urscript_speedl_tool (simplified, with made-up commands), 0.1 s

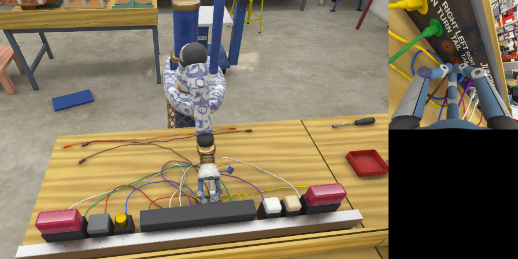R 88 906 495, 10 50 -86, -83 -44 -35, 2, tips 0 -9 145, 5 3 145, -11 4 147. Base. Camera 962, 2 72 70, 100 -2 0

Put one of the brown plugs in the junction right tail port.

speedl(in_tool([-0.012, -0.010, -0.026, 0.00, 0.00, 0.00]), a=5)
rq_move(255)
set_thumb([0.000, -0.149, 0.069])
set_index([0.170, 0.100, 0.100])
set_middle([-0.170, 0.090, 0.110])
set_base([0.000, 0.000, 0.00])
